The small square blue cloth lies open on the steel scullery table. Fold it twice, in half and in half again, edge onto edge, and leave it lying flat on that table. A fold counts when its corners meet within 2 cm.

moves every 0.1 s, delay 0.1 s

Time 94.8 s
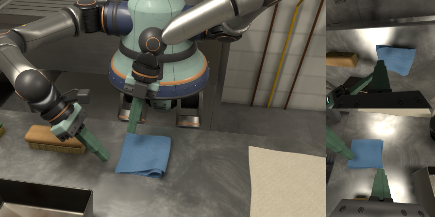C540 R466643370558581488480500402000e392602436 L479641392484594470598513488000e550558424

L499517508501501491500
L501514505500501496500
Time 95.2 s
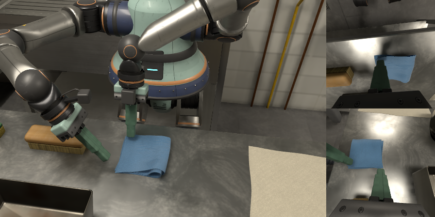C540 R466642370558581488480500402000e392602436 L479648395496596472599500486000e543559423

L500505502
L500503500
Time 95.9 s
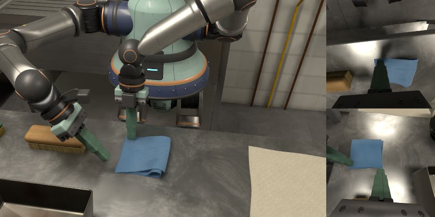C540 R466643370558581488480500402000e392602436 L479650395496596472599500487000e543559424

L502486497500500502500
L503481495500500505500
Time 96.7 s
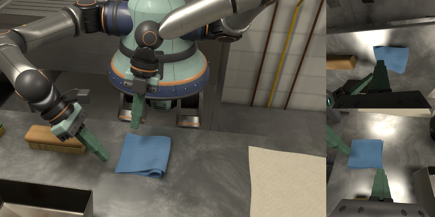C540 R466643370558581488480500402000e392602436 L482636391483594471598514487000e558557425

hold
hold
R497494503500500501510 L508496499500500500510e506496504
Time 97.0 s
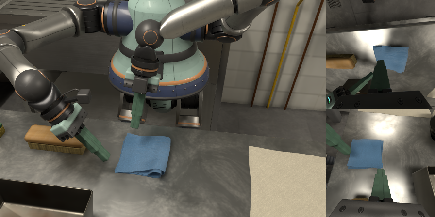C540 R466643370558581488480500402000e392602436 L482635391483594471598514487000e558557425

R493488505500500502522 L516492499500500499522
R490484508500500502500 L523488499501500499500
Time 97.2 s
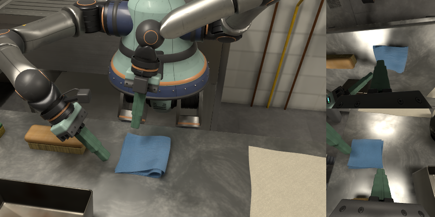C540 R465641371557581488480500402007e391601437 L484634391483594471598514487004e560556427

R489483509501500503523 L526487498502500499527
R489481509501500503500 L527487497
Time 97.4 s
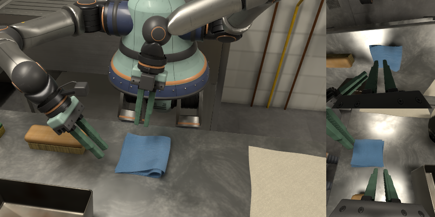C540 R463637373555582488480500402025e390599438 L490632391483595472598513487022e566556428

R490481509501500503519 L527487497501500499522
R489481509501500503500 L526486498501500499500
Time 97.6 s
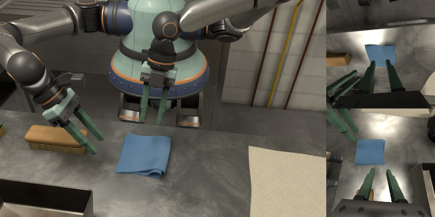C540 R461633375553584489480500402039e389596439 L495629390484595473598513487039e572557430

R489481509501500503518 L527486498502500498518e521500511
R489482509501500503500 L527487498
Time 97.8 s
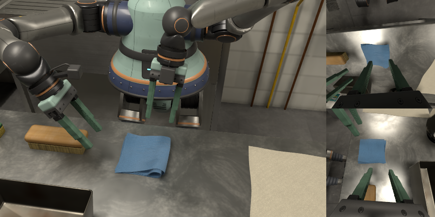C540 R458629377551585489480500402053e388594440 L501626390484595474598513487053e577557432

R489482509501500503516e497486506 L527486497501500499517
R489482509501500503500 L526487498501500499500
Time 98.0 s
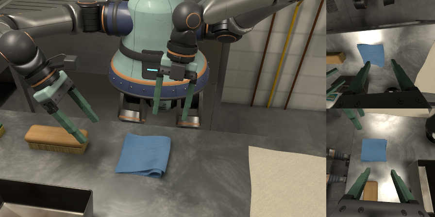C540 R456625379550586490480500402066e387591442 L507623389485596475598512487066e581557434

R490482508501500503509 L525487498501500498509
R492486506 L520490498
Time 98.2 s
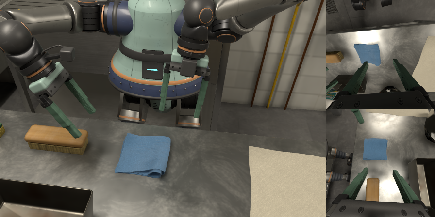C540 R454621381548587490480500402078e386589443 L513620389486596476598511487078e585558436

R494490504500499501500 L513493499501500499500
L506497499
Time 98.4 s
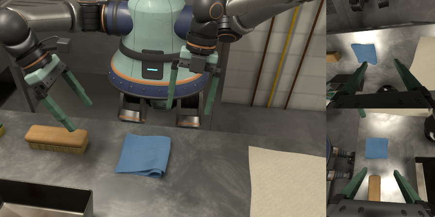C540 R452618382547588490480500402079e386588444 L517618389487596477599511487079e587559437

R499499501500500501500 L502499499
hold
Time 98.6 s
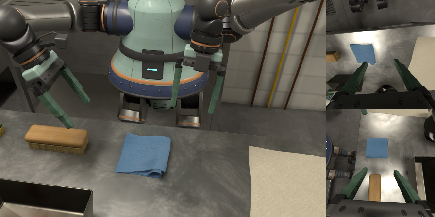C540 R451617382546588491480500402079e386588444 L518617389487596477599510487079e588559437

L500500500
hold
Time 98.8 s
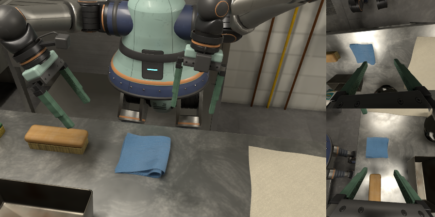C540 R452617382546588491480500402079e386588444 L518617389487596477599510487079e588559437

hold
hold
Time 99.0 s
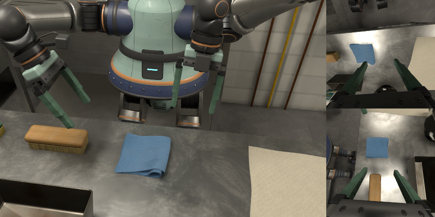C540 R451617382546588491480500402079e386588444 L518617389487596477599510487079e588559437

hold
hold
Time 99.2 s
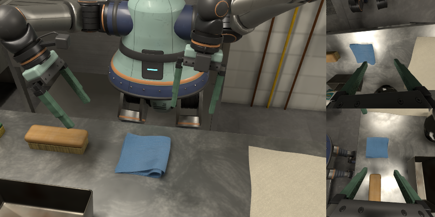C540 R452617382546588491480500402079e386588444 L518617389487596477599510487079e588559437

hold
hold
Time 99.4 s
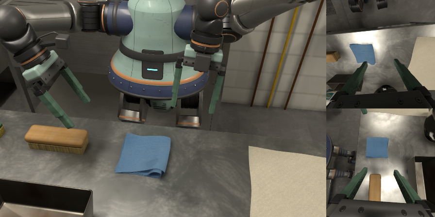C540 R452617382546588491480500402079e386588444 L518617389487596477599510487079e588559437

hold
hold
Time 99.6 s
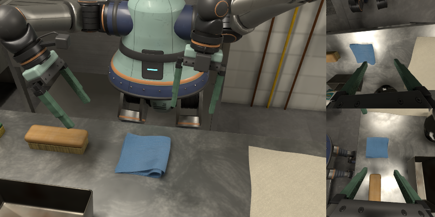C540 R452617382546588491480500402079e386588444 L518617389487596477599510487079e588559437

done
